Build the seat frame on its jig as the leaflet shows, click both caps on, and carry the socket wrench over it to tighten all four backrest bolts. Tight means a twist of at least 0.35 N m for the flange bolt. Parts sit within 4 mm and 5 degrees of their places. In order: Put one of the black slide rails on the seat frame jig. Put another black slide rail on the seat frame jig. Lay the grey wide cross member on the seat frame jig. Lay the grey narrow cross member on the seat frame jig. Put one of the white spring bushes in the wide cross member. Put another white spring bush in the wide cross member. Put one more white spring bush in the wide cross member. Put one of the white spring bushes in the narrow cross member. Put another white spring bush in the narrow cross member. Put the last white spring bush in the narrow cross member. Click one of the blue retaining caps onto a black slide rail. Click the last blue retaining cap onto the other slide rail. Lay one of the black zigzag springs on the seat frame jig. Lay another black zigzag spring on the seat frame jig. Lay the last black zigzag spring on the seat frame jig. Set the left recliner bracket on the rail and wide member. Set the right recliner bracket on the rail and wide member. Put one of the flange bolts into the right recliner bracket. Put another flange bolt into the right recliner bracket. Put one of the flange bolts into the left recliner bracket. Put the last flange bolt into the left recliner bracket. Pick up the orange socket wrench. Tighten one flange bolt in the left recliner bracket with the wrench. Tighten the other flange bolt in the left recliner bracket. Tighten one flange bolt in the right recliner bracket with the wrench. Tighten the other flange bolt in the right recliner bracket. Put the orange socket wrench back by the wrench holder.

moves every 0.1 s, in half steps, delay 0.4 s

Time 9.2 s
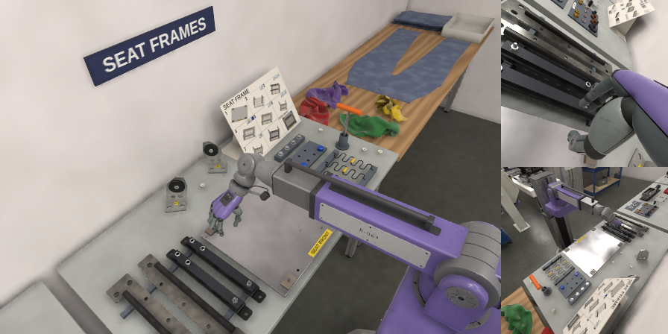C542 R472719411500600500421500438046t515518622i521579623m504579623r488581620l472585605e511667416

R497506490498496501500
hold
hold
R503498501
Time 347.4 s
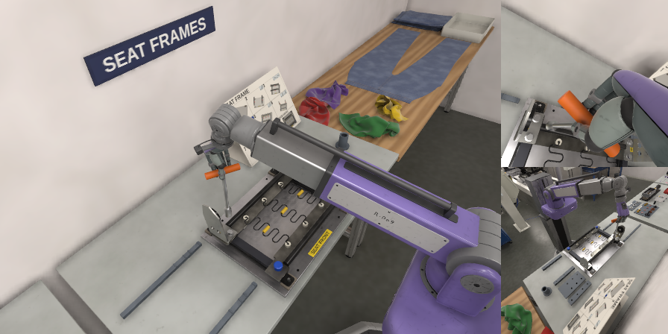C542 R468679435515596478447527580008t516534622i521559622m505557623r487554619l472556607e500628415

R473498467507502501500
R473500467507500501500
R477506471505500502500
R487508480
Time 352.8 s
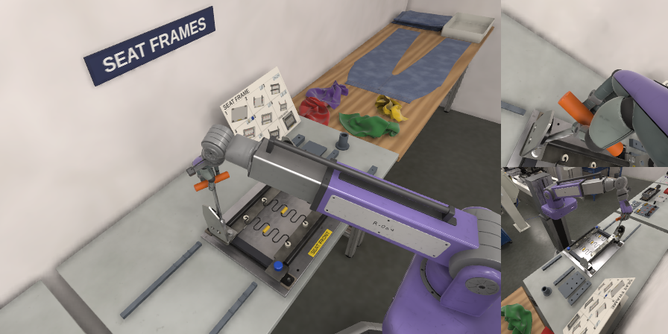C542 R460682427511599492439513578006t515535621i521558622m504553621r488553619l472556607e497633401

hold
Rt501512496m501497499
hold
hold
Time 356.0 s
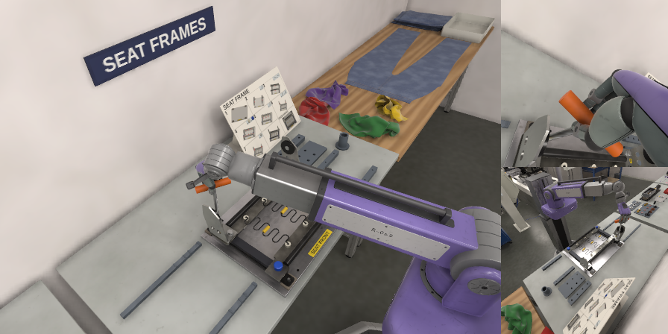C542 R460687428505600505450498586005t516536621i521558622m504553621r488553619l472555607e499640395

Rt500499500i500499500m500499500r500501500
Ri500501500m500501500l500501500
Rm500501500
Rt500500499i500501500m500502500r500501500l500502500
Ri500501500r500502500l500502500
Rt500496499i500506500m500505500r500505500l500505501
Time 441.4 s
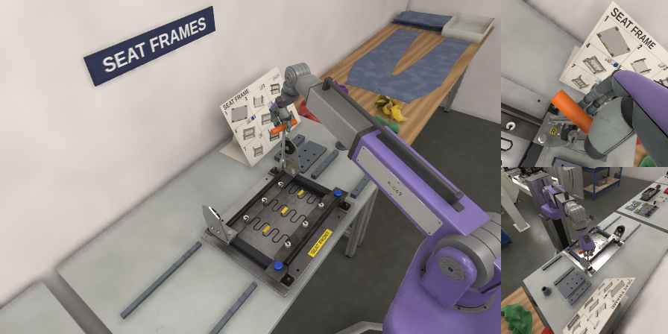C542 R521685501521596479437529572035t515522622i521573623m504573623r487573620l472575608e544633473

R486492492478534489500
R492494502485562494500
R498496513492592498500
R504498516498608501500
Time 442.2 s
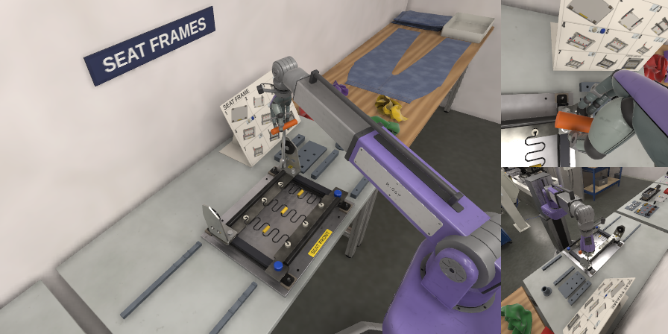C542 R517683500505588454490547588036t515522622i521573623m504573623r487573620l472575608e535631479

R520498507500614500500t500501500
R521498505500614500500
R522498502499612498500l500499500
R521498497499612498500t501501500
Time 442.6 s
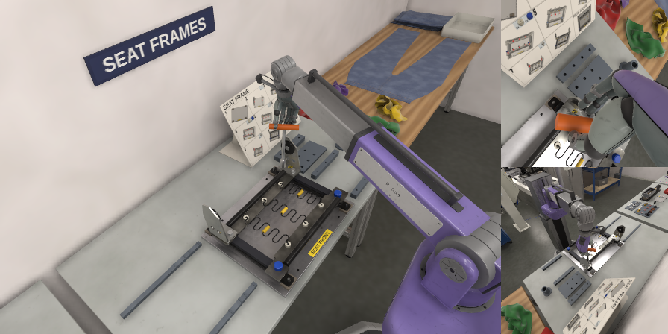C542 R518683504471589464555546569036t515522622i521573623m504573623r487573620l472575608e534631480

R519498494500612500500l501498500
R518498488500612500500t501502500
R516496487500604500500l501498500
R510480492499558498500l500498500
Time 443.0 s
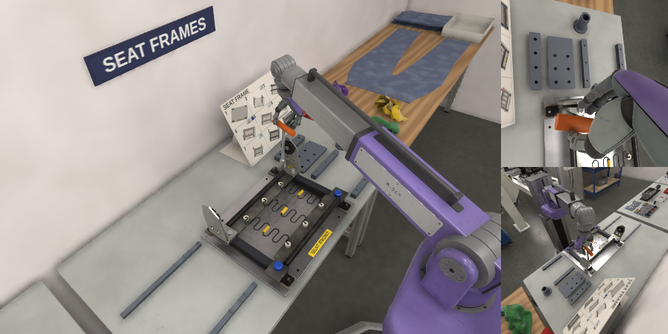C542 R522683506454589496588546509036t515522622i521573623m504573623r487573620l472575608e534630481

R503462501497500499500l500498500
R495452507498450501500t499500500l499500500
R491456509500420500500
R486470508500396500500
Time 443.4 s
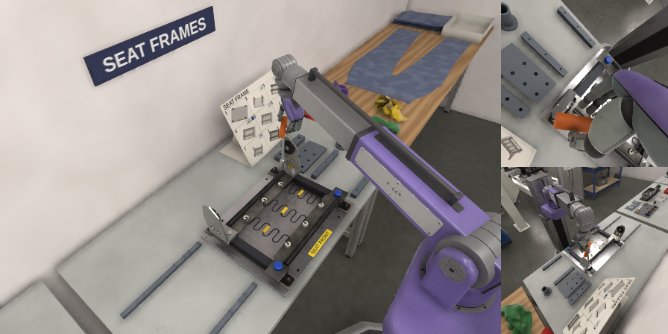C542 R525683505463588528571547447035t515523622i521573623m504573623r487573620l474574607e535630482

R482484505500384500500t500499500
R479492503501378502500
R480496497501376502500
R480498493501376502500
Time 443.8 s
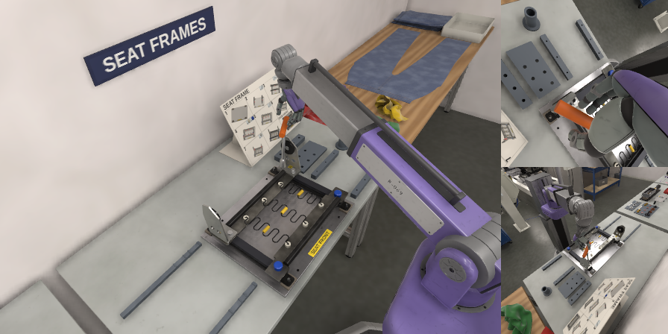C542 R523675506456589512586546477034t515523622i521573623m504573623r487573620l473573607e534624483

R482500487503376501500
R484500484503378501500
R489498481501376502500
R496498480500376500500
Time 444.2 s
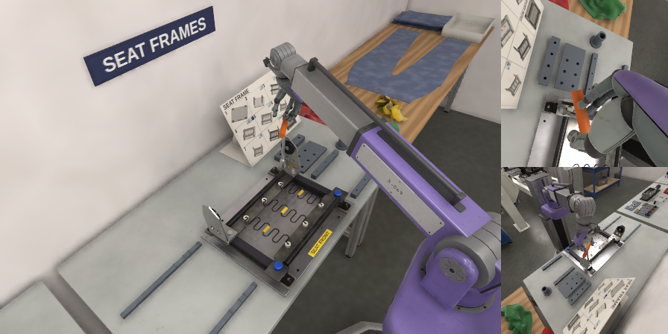C542 R519673505462589473573546550035t515523622i521573623m504573623r487573620l473573607e533622481

R499498478500378500500
R503498476501380502500
R506500478499384503500
R510504481498390501500
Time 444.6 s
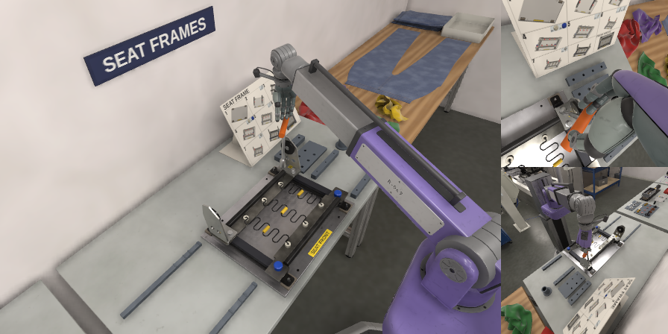C542 R517674502491589455519546587035t515523622i521573623m504573623r487573620l473573607e534622479

R510514485500404500500
R510540490500432500500
R508560493498460501500
R505546497498482501500
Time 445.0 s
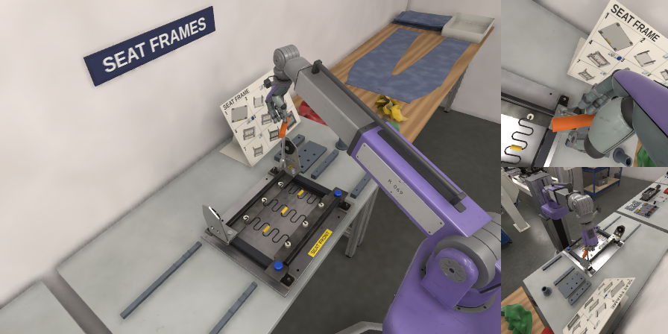C542 R519674498531589466440546566035t515523622i521573623m504573623r487573620l473573607e536622478

hold
R502500499
hold
hold
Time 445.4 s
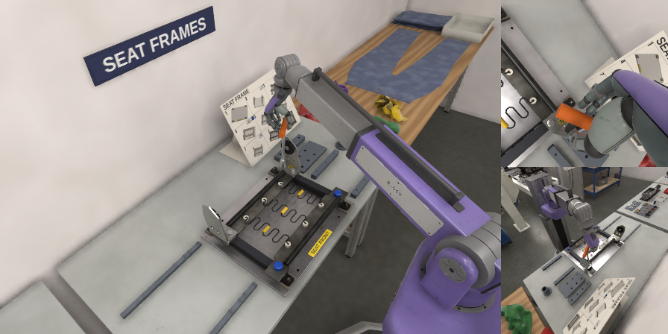C542 R521683496543589482418546534035t515523622i521573623m504573623r487573620l473573607e537629479

R496498505500548500500
R492498511500596500500
R493498517500620500500
R494498519502622499500
R500498521502622499500l500499500
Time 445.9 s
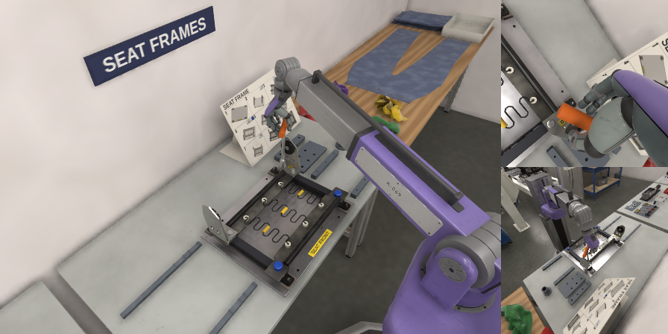C542 R521684497543589482418546534035t515523622i521573623m504573623r487573620l473573607e537631479

R503498519502622499500
R509498520500624500500
R511498517500624500500
R515498515500624500500
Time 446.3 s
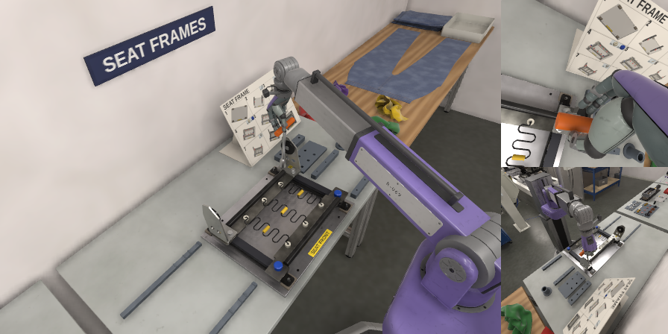C542 R518684499519588458463547580035t515522622i521573623m504573623r487573620l473574607e536631479

R519498510502620499500
R522498506500622500500
R523498504500622500500
R522498499499622498500
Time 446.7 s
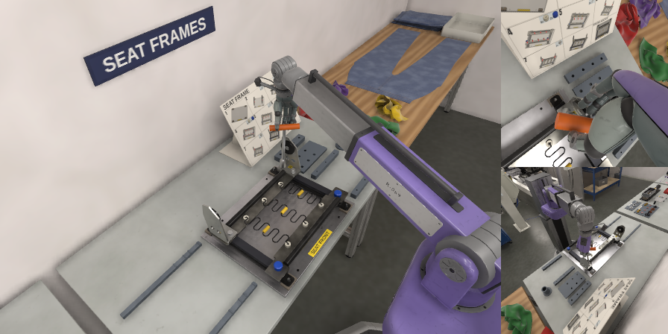C542 R518684503480588458538547580035t515522622i521573623m504573623r487573620l473573607e534631480

R521498493499622498500l500498500
R519498489500620500500
R518496488500612500500l500497500
R511480492l501497500
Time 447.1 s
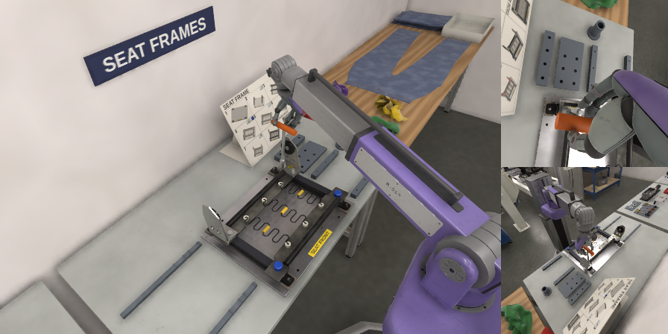C542 R521683506455588488585547524035t515522622i521573623m504573623r487573620l473573607e534631481

R502462499497504499500l501496500
R494454506498452501500l500499501
R490456510500420500500l499502500
R486470508500396500500l499504500
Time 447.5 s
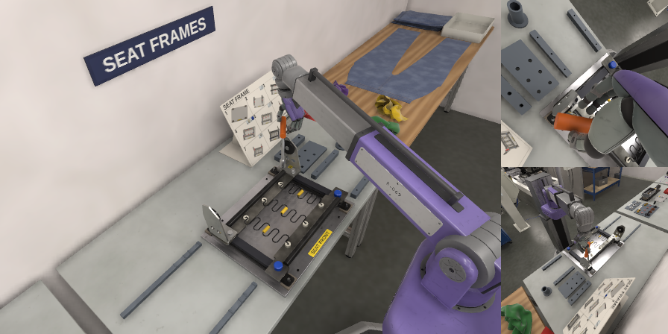C542 R525683506461588526575547452036t515522622i521573623m504573623r487573620l473572607e535630482

R482484505500384500500l499505500
R480494502501376502500
R480498497503376501500
R480498493503378501500
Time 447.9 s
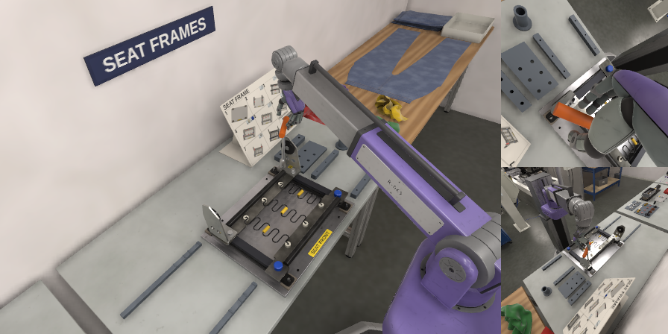C542 R524676506457589516583546469035t515522622i521573623m504573623r487573620l474570608e534624483

R483498489500378500500
R487498484500378500500
R489498481501376502500
R492498477501374502500
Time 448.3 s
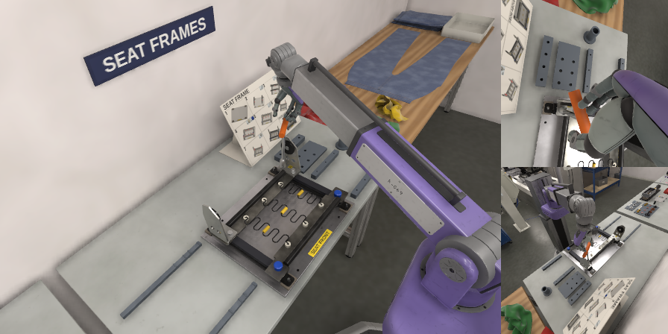C542 R520674506457589482582546533035t515522622i521573623m504573623r487573620l473574608e534622481

R496498477501376502500
R504498477499380503500
R508500477498382501500
R510504481500390500500
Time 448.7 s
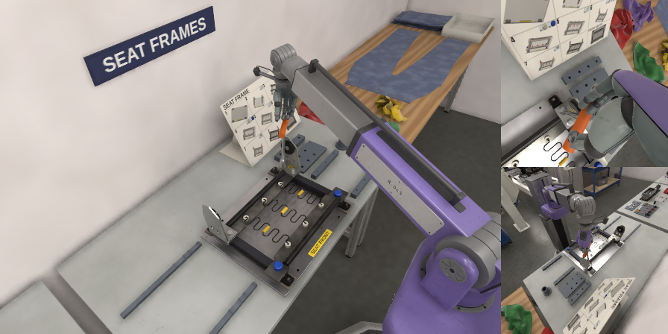C542 R518674502491589455519546586035t515522622i521573623m504573623r487573620l473575608e534622479

R512514484500404500500
R510540490498434501500
R508560493498462501500
R504546498500484500500
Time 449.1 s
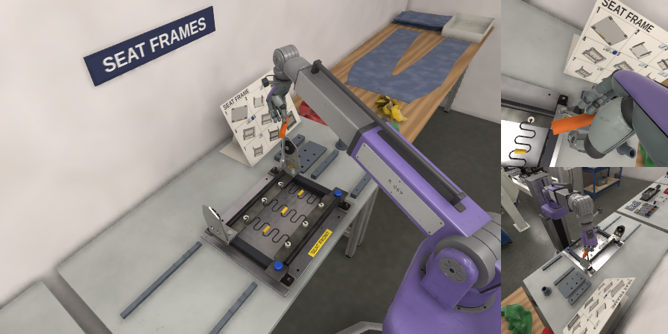C542 R519674498528589463447546571035t515522622i521573623m504573623r487573620l473575608e536622478

hold
R502500499
hold
hold
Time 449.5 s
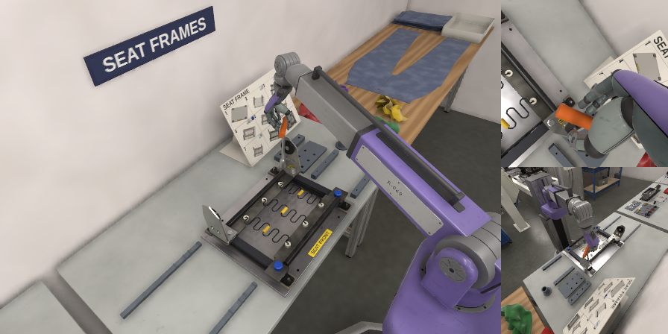C542 R521681496543588481419547536035t515522622i521573623m504573623r487573620l473575608e537629479

hold
R496498505501546502500
R491498512499594503500
R492498518498620501500
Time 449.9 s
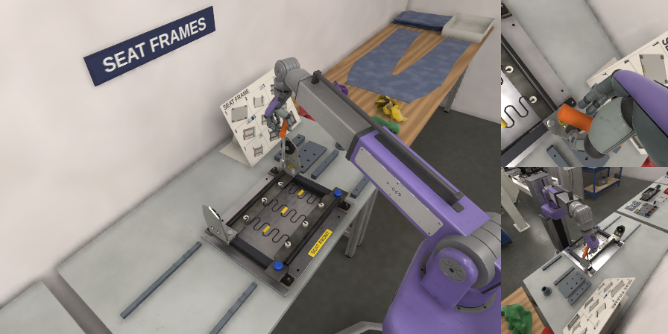C542 R521684497543589482418547534035t515522622i521573623m504573623r487573620l473575608e537631478

R494498519500622500500
R499498519502622499500
R503498519502622499500
R509498520502622499500
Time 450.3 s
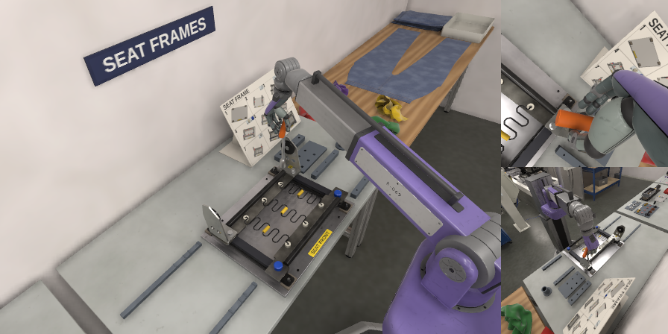C542 R520684497535589470432546557035t515522622i521573623m504573623r487573620l473575608e537631478

R512498518500620500500
R517498514500622500500
R519498510502622499500
R522498506502622499500l499499500
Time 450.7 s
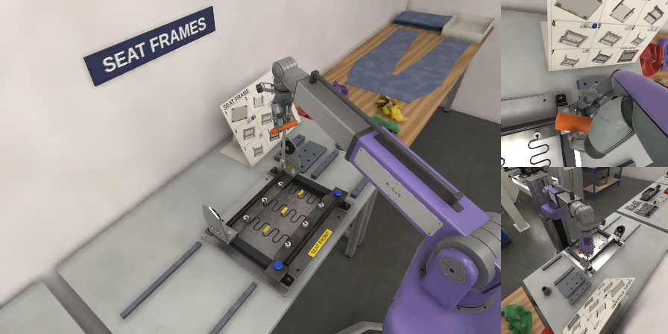C542 R518684501500589454500546589036t515522622i521573623m504573623r487573620l473575608e535631479

R522498502500622500500
R524498498500622500500t500501499
R522498495499622498500
R519498489499622498500
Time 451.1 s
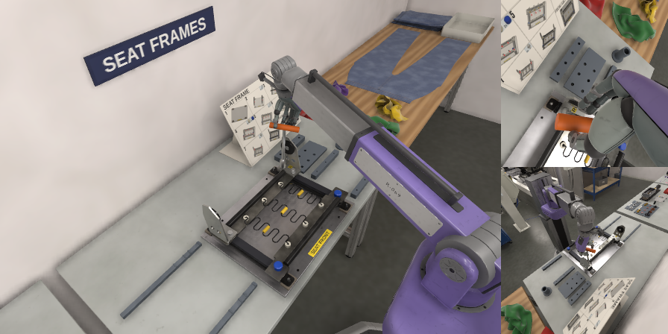C542 R519684505465589470567546558036t515522622i521573623m504573623r487573620l473575608e534631480

R516496487498612501500
R511480492t500501500r500499500l500496500
R504462500500504500500t501507499i499498500m500498500r500497500l500498500
R497454506499452498500t501512497i499495499m500497499r500500499l501500500
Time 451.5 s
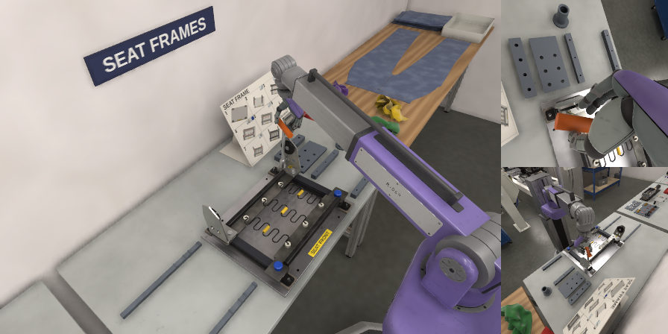C542 R523684506454589508588546487035t515522622i521573623m504573623r487573620l472575608e534631481

R489456508500420500500t500499500i499500500m499500500l500503500
R484470509500396500500i500502500m500501500r500501500
R482484505500384500500t499492502l500501500
R480494502500378500500
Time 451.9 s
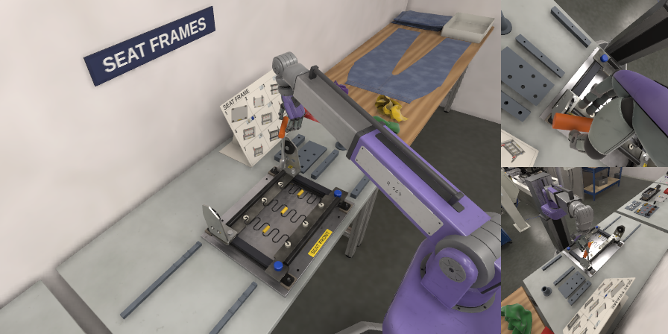C542 R525680505462589527573546449034t515524621i521572623m504572623r488573620l472572608e535628482

R478496498501376502500
R480498493501376502500
R484498488501378502500
R487498484501376502500
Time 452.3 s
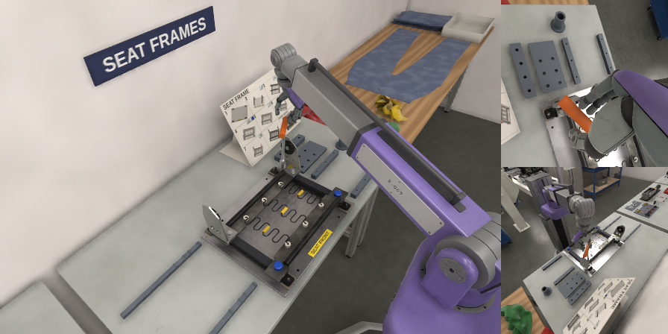C542 R522674506454589497589546504033t515524621i521572623m504572623r487573619l472575608e534622482

R489498481501374502500
R493498479501376502500
R496498477501376502500
R503498476501378502500
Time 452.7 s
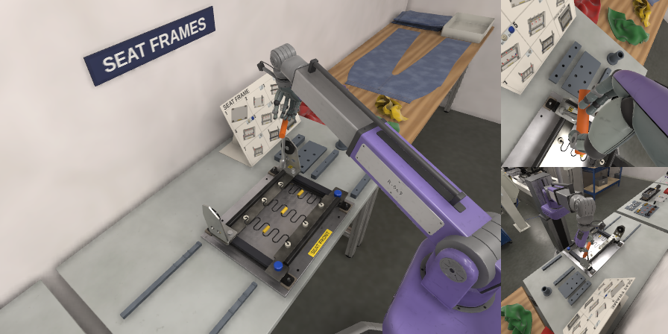C542 R518674504472589463554546571035t515523622i521573623m504572623r488573620l473575608e534622480

R508500477500382500500
R510504481500390500500
R510514485498406501500
R510540490498432501500
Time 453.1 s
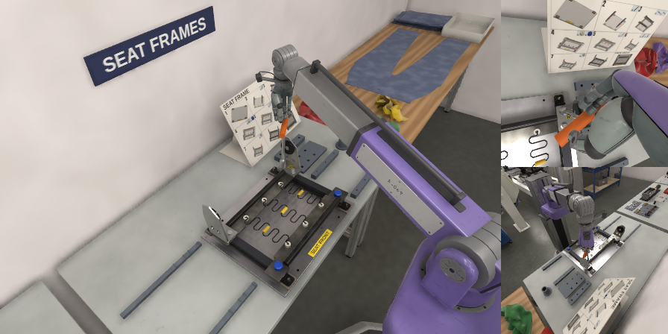C542 R518674500511589455480546586035t515523622i521573623m504572623r488573620l473575608e535622479

R508560493498460501500
R505548497500482500500
hold
R502500499
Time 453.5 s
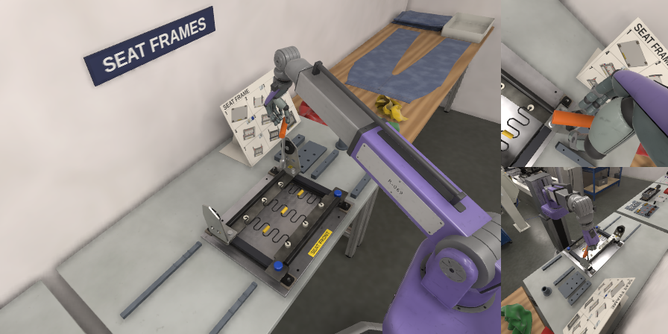C542 R520675497539589475425546548035t515523622i521573623m504572623r488573620l473575608e536624478

hold
hold
hold
R496498505500550500500
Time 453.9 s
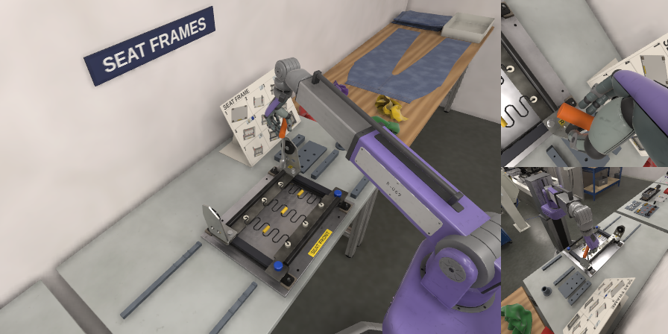C542 R521684497543589483418546533035t515523622i521573623m504572623r488573620l473575608e537631479

R491498512500598500500
R492498518501620502500
R494498519501622502500
R499498519500622500500
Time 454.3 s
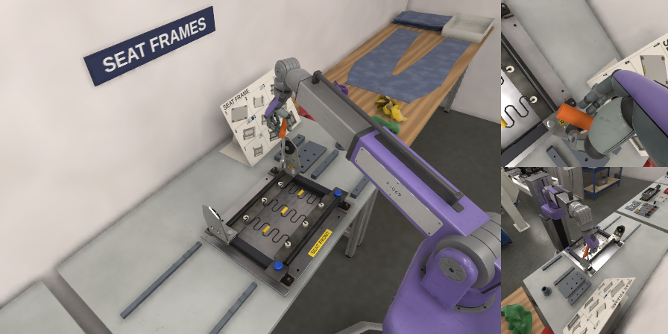C542 R521684497543589483418546533035t515523622i521573623m504572623r488573620l473575608e537631479

R503498519502622499500t501501500
R508498519502622499500
R512498518502622499500l499499500
R518498515500622500500
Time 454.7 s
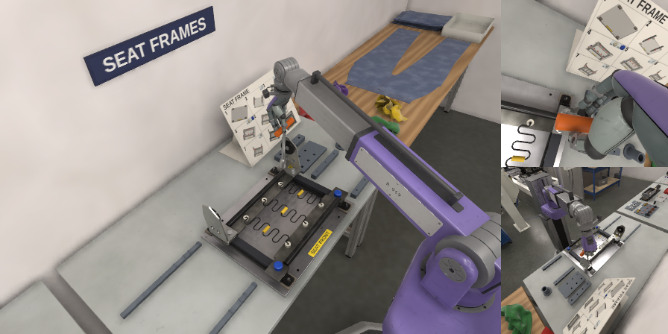C542 R518684499519589458463546581035t515522622i521573623m504572623r488573620l473575608e536631478

R519498510500622500500
R522498506500620500500l500498500
R522498502499622498500t500501500
R522498499499622498500l500499500
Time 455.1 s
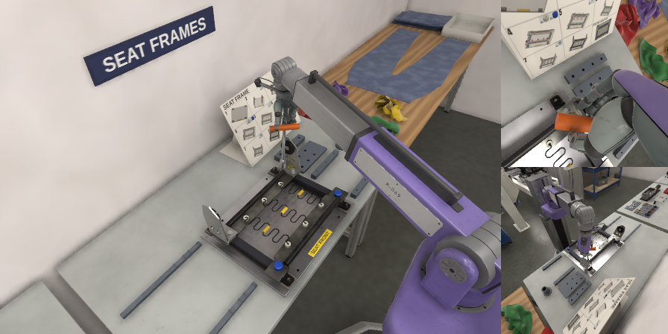C542 R518684503480589458537546580035t515522622i521573623m504572623r488573620l473575607e534631479

R521498493499622498500
R519498489500622500500
R516496487500612500500
R510480492
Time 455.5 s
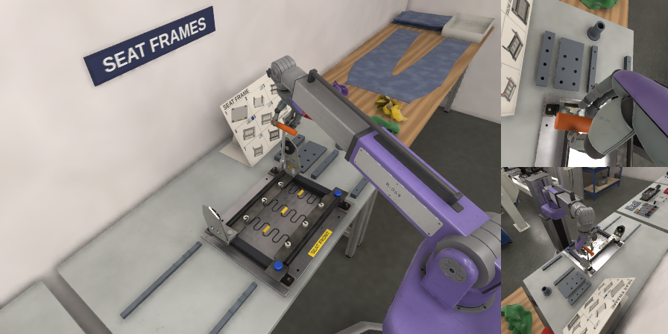C542 R520684506457589483582546533035t515522622i521573623m504572623r488573620l472574607e534631481

R504462500499504498500
R497452506500450500500l500499500
R490456508500418500500
R486470508500396500500
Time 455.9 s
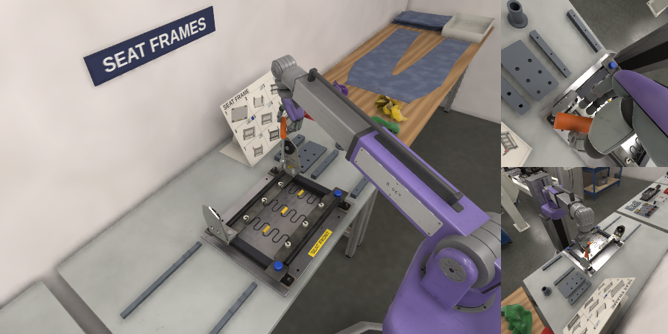C542 R525684505461589525575546452035t515522622i521573623m504572623r488573620l473574607e535631482

R481484506500384500500
R479494503500378500500
R480498497500376500500
R482498492501378502500
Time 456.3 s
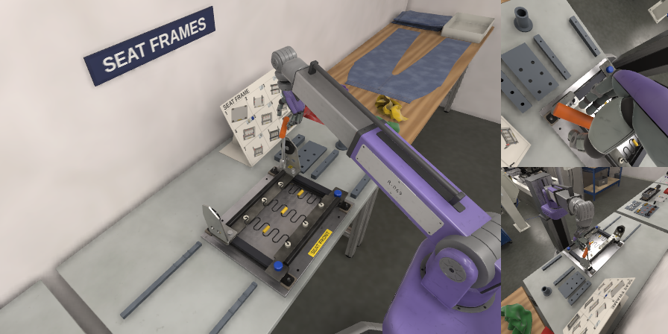C542 R524676506457589516584546470034t515523622i521573623m504572623r488573620l473573607e534624482

R483498489501376502500
R485498485501376502500
R489498481501378502500
R495498478501376502500
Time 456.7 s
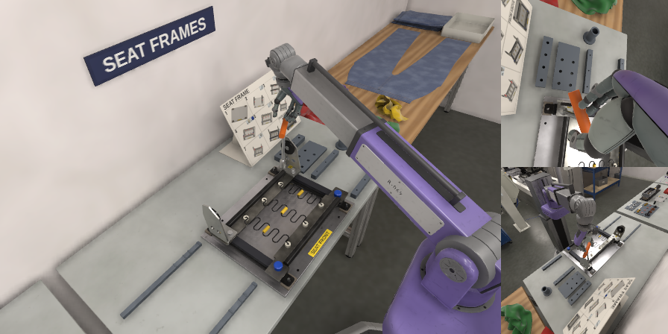C542 R520674505460589478579546541034t515523622i521573623m504572623r488573620l473573607e533622481

R498498476501378502500
R504498477501378502500
R506498478500382500500
R510504481498390501500
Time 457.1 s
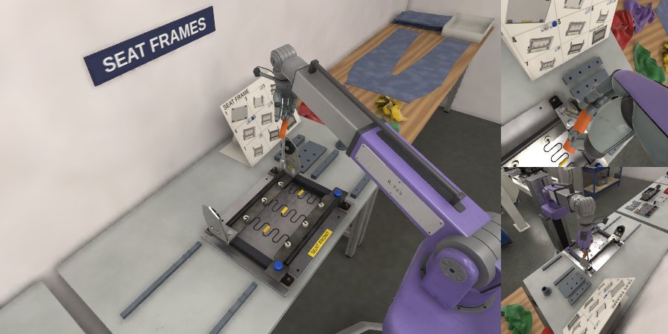C542 R517674502491589455518546587034t515523622i521573623m504572623r488573620l473573607e534622479

R509514484498402501500
R510540490498432501500
R508560493500462500500
R505546497500484500500
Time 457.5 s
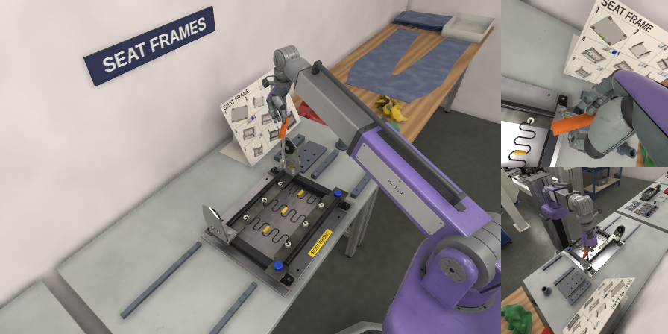C542 R519674498528589463447546572034t515523622i521573623m504572623r488573620l473573607e536623478

R502518499
hold
hold
hold
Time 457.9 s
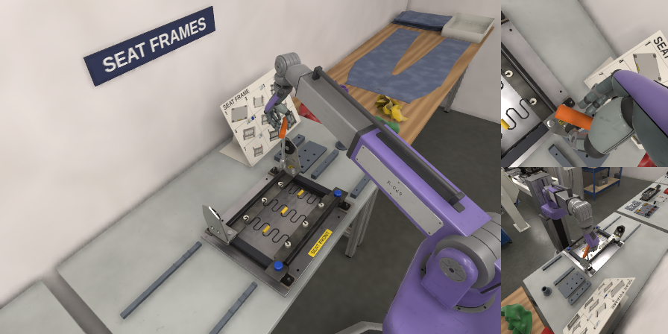C542 R521682496542589481419546536034t515523622i521573623m504572623r488573620l473573607e537629478

hold
R498498505500546500500
R493498513500594500500
R492498518500618500500
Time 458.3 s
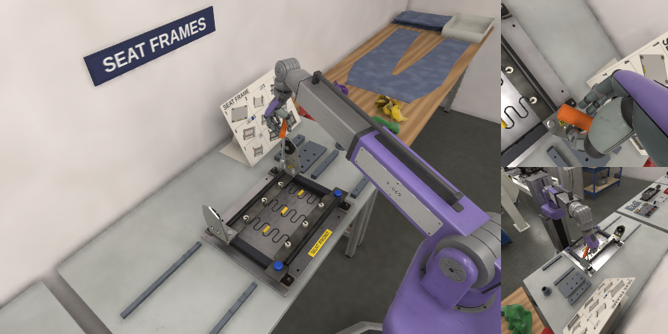C542 R521684496543589482418546534034t515523622i521573623m504572623r488573620l473573607e537631479

R494498519500622500500l500501500
R499498519502622499500l500502500
R503498519502624499500
R508498519502622499500
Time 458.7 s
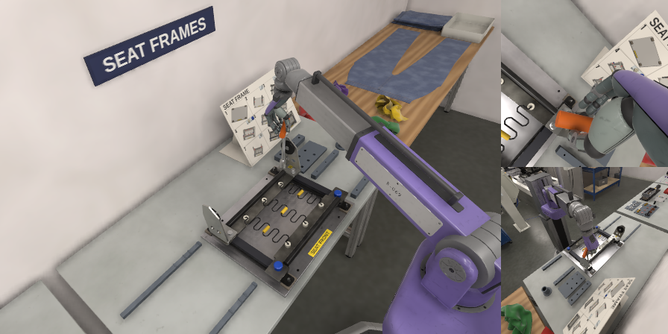C542 R520684497535589470432546557035t515523622i521573623m504572623r488573620l473573607e537631479

R512498518500622500500l500499500
R515498515500622500500
R517498511502622499500l499499500
R522498506502622499500
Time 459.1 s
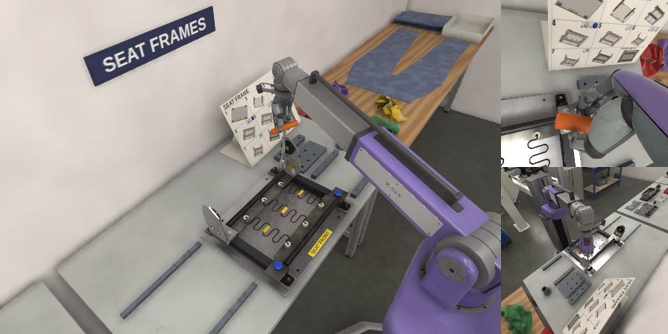C542 R518684500506589454490546588035t515523622i521573623m504572623r488573620l473575607e535631479

R523498504500624500500l499500500
R524498498500622500500l500499500
R522498495499622498500
R521498488499622498500
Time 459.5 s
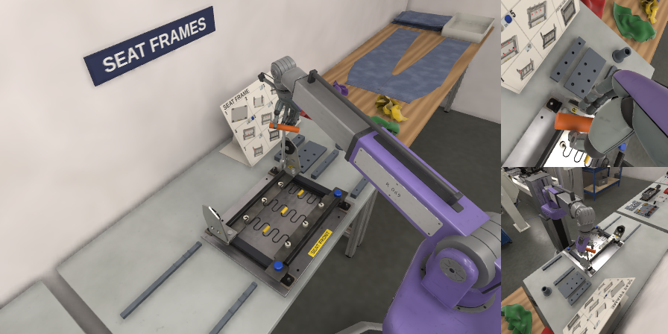C542 R519684505465589470567546558035t515523622i521573623m504572623r488573620l473575607e534631480

R518496488498614501500
R510480492l500498500
R502462499500504500500l500497500
R496454505499450498500
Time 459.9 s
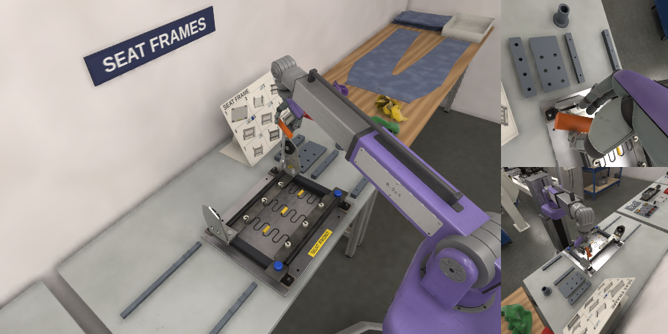C542 R523684506454589507588546487035t515523622i521573623m504572623r488573620l473575607e534631481

R490454508500418500500l500499501
R485468510500396500500l500501500
R481484508500384500500
R480494502500378500500l500502500
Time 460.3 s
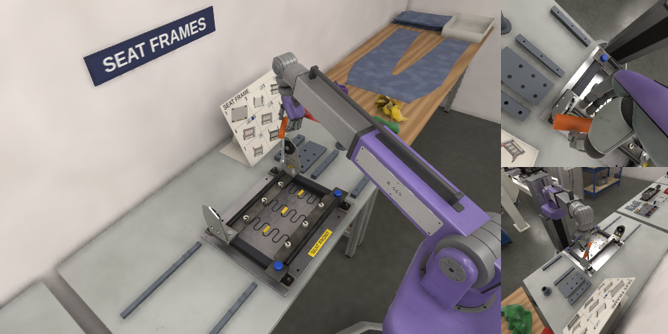C542 R525681505462589527572546449034t515523622i521573623m504572623r488573620l473573607e535628482

R480498497501378502500l500502500
R482498492501376502500
R482498487501376502500
R484498484503376501500
